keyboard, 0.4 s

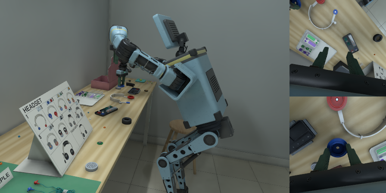R -148 491 1837, -1 100 0, -48 -1 -88, 43. L -176 262 1565, 0 100 0, 30 0 -95, 50. Base. Camera 586, 3 30 95, 99 -10 0

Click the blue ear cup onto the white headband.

R> d24 r2 s89 q9 x10 L> a46 f43 s69 q28
